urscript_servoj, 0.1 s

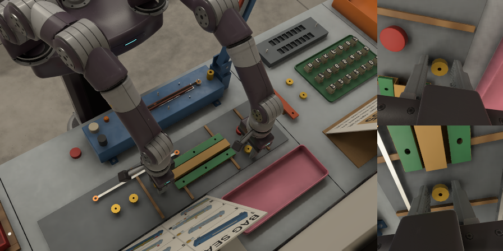R joints -14 52 20 68 0 40 -76, 535 -71 21, 0 0 -100, 100 1 0, 36. L joints 3 63 12 56 0 49 86, 590 220 21, -1 -1 -100, 100 0 -1, 37. Torso joints 680. Base. Camera 868 -244 973, -40 32 -86, 56 83 5
servoj([-0.2453, 0.9131, 0.3422, 1.1885, -0.0045, 0.7001, -1.3272]) # right
rq_move(158) # right
servoj([0.0607, 1.0957, 0.2151, 0.9764, 0.0074, 0.8630, 1.5055]) # left
rq_move(156) # left
set_torso([0.680])
set_base([0.000, 0.000, 0.0000])

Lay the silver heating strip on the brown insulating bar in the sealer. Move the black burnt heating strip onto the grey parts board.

servoj([-0.2462, 0.8806, 0.3413, 1.2083, -0.0045, 0.7132, -1.3264]) # right
servoj([0.0591, 1.0607, 0.2164, 0.9988, 0.0072, 0.8738, 1.5072]) # left
set_base([0.000, 0.000, 0.0001])
